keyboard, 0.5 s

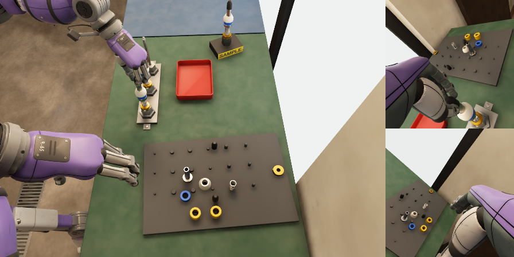R -175 424 171, 0 100 0, 98 0 17, 96, tips 15 -12 123, 21 106 124, 4 106 125, -13 107 122. L -189 618 538, 0 100 0, -81 0 58, 10, tips 16 -35 124, 24 -60 125, 6 -60 124, -10 -43 56. Base. Camera 806, -3 86 51, 100 4 0

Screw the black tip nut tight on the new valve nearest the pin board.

L> d1 s1 e5 l1 x10 thumb -1 0 0
